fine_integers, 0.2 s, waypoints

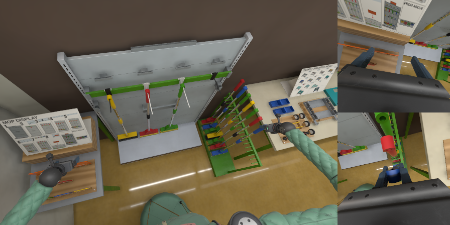R 520 -853 214, 41 -1 -91, -5 -100 -1, 30. L 622 501 291, 51 -2 -86, -5 -100 0, 102. Base. Camera 339 67 1355, 37 -20 -91, -28 -95 9
51969,-85271,21358,30655,-729,6657,2967,62227,50141,29149,30229,-731,8210,10190,0,0,0

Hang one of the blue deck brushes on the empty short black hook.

52145,-81152,25358,30512,-684,6924,2555,62167,50216,29141,30205,-789,8325,10190,6,3,-1
